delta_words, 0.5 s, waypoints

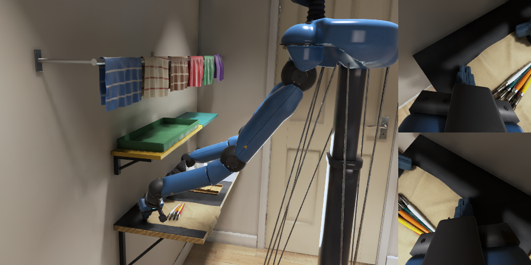R -167 685 1605, -56 77 -32, -49 0 87, 2. L -219 684 1408, -32 77 56, 87 0 50, 2. Base. Camera 1468, 0 22 98, 100 -2 0

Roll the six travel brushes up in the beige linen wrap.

R right 0 close 2 L right 0 tipnear 1 close 2 B500500500
